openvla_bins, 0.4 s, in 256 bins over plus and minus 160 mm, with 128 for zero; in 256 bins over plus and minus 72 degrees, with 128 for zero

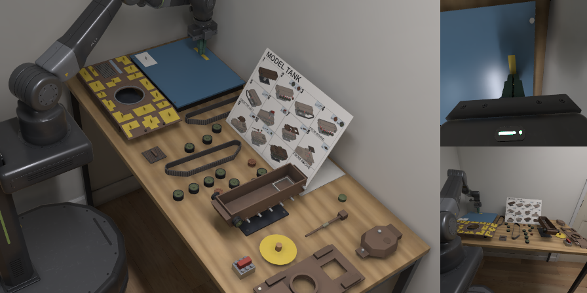R -74 -380 2243, -6 74 68, 83 -34 44, 1. Base. Camera 2102, 5 -73 -68

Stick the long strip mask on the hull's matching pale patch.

123 128 125 128 128 128 0 128 128 128
